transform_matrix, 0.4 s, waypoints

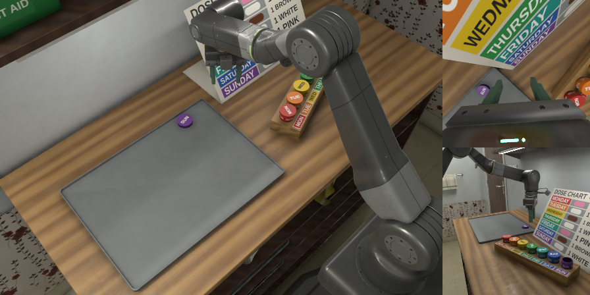R 704 -64 950, 0 0 -100, -64 -77 0, 60. Base. Camera 45 540 1856, 44 -39 -81, -68 -74 -2
matrix: 0.769 -0.640 0.002 0.704 -0.640 -0.769 -0.001 -0.064 0.002 0.000 -1.000 0.950; gripper: 0.060
base: 0.000 0.000 0.000

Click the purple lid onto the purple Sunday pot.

matrix: 0.878 -0.479 0.004 0.731 -0.479 -0.878 -0.001 0.072 0.004 -0.001 -1.000 0.928
